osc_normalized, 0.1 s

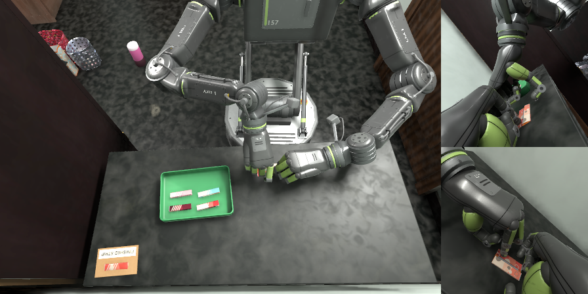R 546 -70 787, 4 2 -100, 98 19 4, 29, tips 16 16 107, 16 78 108, 6 43 74, -10 40 66, -22 39 60. L 559 -30 788, 14 -59 -80, -19 77 -60, 0, tips 21 -44 80, 17 -52 126, 6 -43 74, -10 -40 67, -22 -39 60. Base. Camera 843 -110 1512, -44 -11 -89, -7 99 -9

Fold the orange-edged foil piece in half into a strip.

[-0.026, -0.001, 0.008, 0.000, 0.000, 0.000, 0.38, 0.000, 0.000, 0.000, 0.000, 0.000, 0.000, 0.000, 0.000, 0.000, 0.000, 0.000, 0.000, 0.000, 0.000, 0.000, -0.030, 0.003, -0.006, 0.000, 0.000, 0.000, 1.00, 0.000, 0.000, 0.000, 0.001, 0.023, -0.012, 0.000, 0.000, 0.000, 0.000, 0.000, 0.000, 0.000, 0.000, 0.000, 0.000, 0.000, 0.000]
